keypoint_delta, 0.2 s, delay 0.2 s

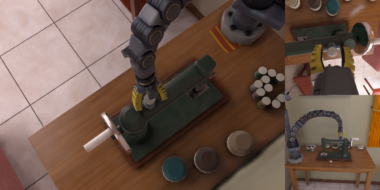R -6 680 209, 10 96 -28, -92 -2 -40, 48. Camera 941, -4 95 31, 100 4 0

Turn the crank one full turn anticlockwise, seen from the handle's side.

R508465471446511516474497521
